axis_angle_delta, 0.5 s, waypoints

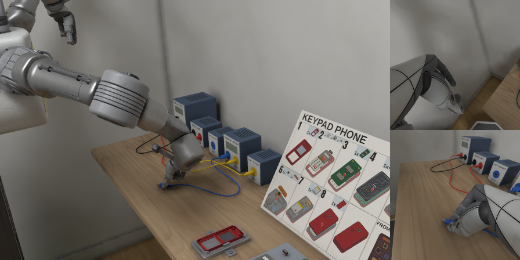R 415 -298 17, -37 33 -87, 66 75 0, 0, tips 17 39 135, 18 57 136, 7 47 79, -11 44 70. L 287 128 432, 5 -7 -100, -35 -93 4, 10, tips 17 -32 122, 18 -69 123, 7 -47 80, -11 -43 71. Base. Camera 4 -1395 670, 40 83 -38, 88 -46 -8

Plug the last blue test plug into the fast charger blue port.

right position: 0.0 0.1 1.7; rotation: 0.73 -0.69 0.06 0.3; thumb: 0.2 2.3 -0.9; index: 0.4 -2.2 -1.0; middle: 0.0 0.0 -0.6; ring: 0.0 0.1 -0.6
left position: 0.1 0.0 0.0; rotation: -0.72 0.69 -0.02 0.1; gripper: 1.0; thumb: 0.0 0.1 0.0; index: 0.0 0.0 0.0; middle: 0.0 0.0 0.0; ring: 0.0 0.0 0.0
base: 0.0 0.0 0.0
